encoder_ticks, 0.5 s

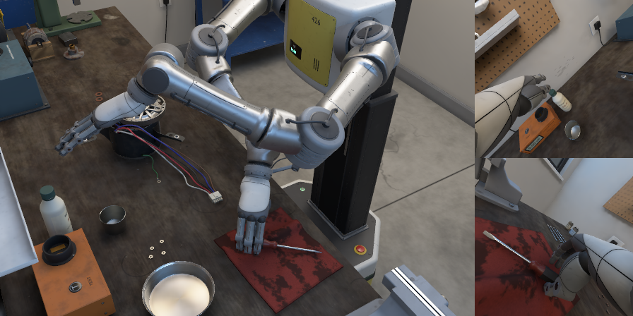R joints 93 -8 -96 72 33 -44 83, 549 414 905, 20 17 -97, 62 74 26, 40, tips 14 22 134, 25 78 136, 6 78 135, -12 79 131. L joints 73 48 -38 77 -119 77 -158, 769 170 1104, 9 -2 -100, -97 24 -9, 39, tips 30 -105 101, 29 -155 105, 5 -166 110, -19 -157 105. Torso joints 690. Camera 959 1057 1810, -37 -66 -65, -87 49 0
3103,1956,954,2862,2428,1544,2988,40,14,22,134,25,78,136,6,78,135,-12,79,131,2883,2593,1617,2919,695,2930,249,39,30,-105,101,29,-155,105,5,-166,110,-19,-157,105,690

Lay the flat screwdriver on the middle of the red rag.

3102,1956,953,2862,2427,1545,2988,42,14,20,135,25,79,136,6,78,135,-12,79,131,2884,2593,1618,2918,695,2930,249,59,10,1,136,17,-118,132,6,-47,85,-11,-44,90,689
